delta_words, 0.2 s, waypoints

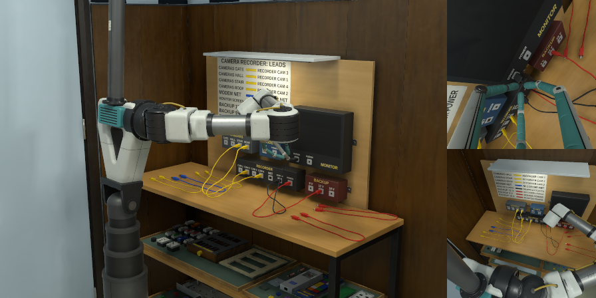R 242 535 2167, 52 70 49, -51 71 -48, 15, tips 0 -14 199, 13 5 199, -13 6 200. Base. Camera 717, 0 23 97, 100 1 0

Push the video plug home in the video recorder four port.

R left 50 down 7 away 15 tipaway 0 close 1t500500500i499501500m501501500 B500500500
